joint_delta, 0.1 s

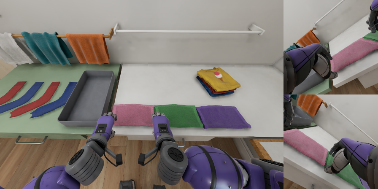R joints 37 39 -78 138 -32 -92 77, 332 -65 875, 33 -1 -94, 94 0 33, 46, tips 15 16 125, 21 78 125, 4 77 125, -12 78 121. L joints -1 37 -36 142 -31 -67 56, 330 134 877, 34 0 -94, -94 -1 -34, 47, tips 16 -15 125, 21 -78 125, 4 -77 125, -13 -78 122. Torso joints 474. Base. Head 0 52. Camera 143 1 1356, 62 0 -79, 0 -100 0

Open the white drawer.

R500499500499498500500500t500499500i500500500m500500500r500500500 L502500501499502500500500t500500500i500500500m500500500 B452490501
